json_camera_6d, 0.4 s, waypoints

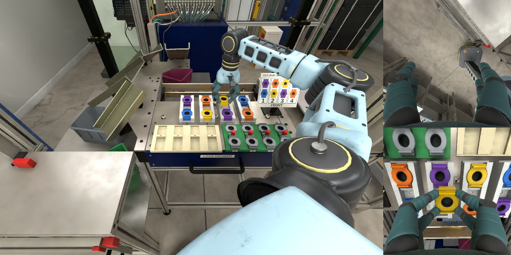R 135 -125 675, -1 68 73, -100 0 -1, 27, tips 19 -21 130, 19 22 130, -19 22 131, -19 -22 130. L -530 175 -80, 0 67 75, 74 -50 45, 112, tips 19 66 131, 19 -66 131, -19 -66 131, -19 66 131. Base. Head -42 48. Camera 506, 0 -67 -75
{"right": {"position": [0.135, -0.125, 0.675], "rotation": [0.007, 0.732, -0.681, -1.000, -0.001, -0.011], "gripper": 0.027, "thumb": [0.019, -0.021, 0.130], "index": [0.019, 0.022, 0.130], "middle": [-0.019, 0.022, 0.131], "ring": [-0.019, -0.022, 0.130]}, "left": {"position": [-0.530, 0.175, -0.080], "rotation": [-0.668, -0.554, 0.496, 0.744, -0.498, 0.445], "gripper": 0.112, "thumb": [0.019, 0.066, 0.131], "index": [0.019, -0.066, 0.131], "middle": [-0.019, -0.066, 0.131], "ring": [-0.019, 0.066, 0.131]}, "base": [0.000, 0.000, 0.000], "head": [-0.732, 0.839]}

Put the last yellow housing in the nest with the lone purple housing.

{"right": {"position": [0.150, -0.147, 0.721], "rotation": [0.006, 0.743, -0.669, -1.000, 0.003, -0.006], "gripper": 0.012, "thumb": [0.019, -0.015, 0.128], "index": [0.019, 0.010, 0.127], "middle": [-0.019, 0.011, 0.127], "ring": [-0.019, -0.010, 0.126]}, "left": {"position": [-0.530, 0.175, -0.080], "rotation": [-0.668, -0.555, 0.496, 0.744, -0.498, 0.445], "gripper": 0.112, "thumb": [0.019, 0.066, 0.131], "index": [0.019, -0.066, 0.131], "middle": [-0.019, -0.066, 0.131], "ring": [-0.019, 0.066, 0.131]}, "base": [0.000, 0.000, 0.000], "head": [-0.730, 0.838]}
